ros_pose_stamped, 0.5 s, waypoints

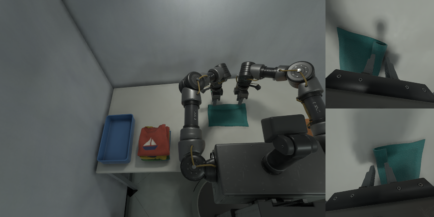R 573 -80 51, -14 0 -99, -99 2 14, 27. L 576 82 52, -14 0 -99, 99 -3 -14, 27. Base. Camera -127 278 1074, 55 13 -83, 1 -99 -14
right_pose: {position: {x: 0.5728, y: -0.0799, z: 0.0510}, orientation: {x: 0.700, y: -0.711, z: -0.050, w: 0.050}}
right_gripper: {position: 0.0273}
left_pose: {position: {x: 0.5757, y: 0.0824, z: 0.0517}, orientation: {x: -0.715, y: -0.696, z: 0.049, w: 0.051}}
left_gripper: {position: 0.0271}
base: {forward: 0.0000, left: 0.0000, turn_left: 0.000}

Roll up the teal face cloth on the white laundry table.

right_pose: {position: {x: 0.5708, y: -0.0788, z: 0.0216}, orientation: {x: 0.696, y: -0.713, z: -0.060, w: 0.062}}
right_gripper: {position: 0.0323}
left_pose: {position: {x: 0.5779, y: 0.0812, z: 0.0216}, orientation: {x: -0.711, y: -0.698, z: 0.059, w: 0.063}}
left_gripper: {position: 0.0321}
